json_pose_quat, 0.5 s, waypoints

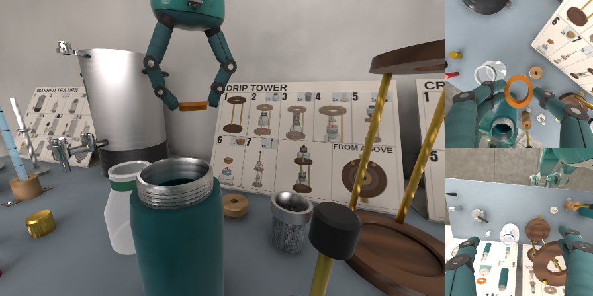R 303 -318 336, 0 0 -100, 0 100 0, 126, tips 0 -75 146, 12 74 147, -12 74 147. L 449 97 228, 11 5 -99, 45 -89 0, 44, tips 0 32 145, 12 -29 146, -12 -30 147. Base. Head 9 17. Camera 195 14 230, 94 14 -30, 15 -99 0
{"right": {"position": [0.303, -0.318, 0.336], "rotation": [0.000, 0.000, -1.000, 0.000], "gripper": 0.126, "thumb": [0.000, -0.075, 0.146], "index": [0.012, 0.074, 0.147], "middle": [-0.012, 0.074, 0.147]}, "left": {"position": [0.449, 0.097, 0.228], "rotation": [0.014, -0.971, -0.230, -0.060], "gripper": 0.044, "thumb": [0.000, 0.032, 0.145], "index": [0.012, -0.029, 0.146], "middle": [-0.012, -0.030, 0.147]}, "base": [0.000, 0.000, 0.000], "head": [0.149, 0.301]}

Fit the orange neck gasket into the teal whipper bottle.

{"left": {"position": [0.444, 0.094, 0.230], "rotation": [0.014, -0.971, -0.230, -0.058], "gripper": 0.042, "thumb": [0.000, 0.031, 0.145], "index": [0.012, -0.029, 0.147], "middle": [-0.012, -0.028, 0.146]}, "base": [-0.001, 0.000, 0.000]}
